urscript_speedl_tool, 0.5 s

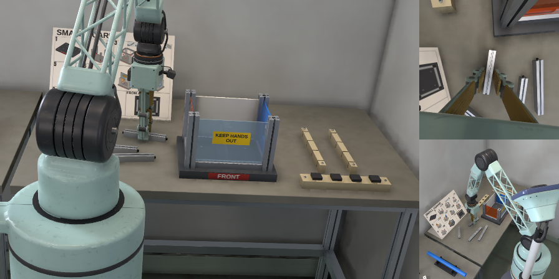R -130 859 1787, 0 100 -1, -14 -1 -99, 28. Base. Camera 888, 4 44 90, 100 -9 0

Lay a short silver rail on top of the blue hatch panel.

speedl(in_tool([0.000, 0.000, 0.000, 0.00, 0.00, 0.00]), a=5)
rq_move(254)
set_base([0.000, 0.000, 0.000])
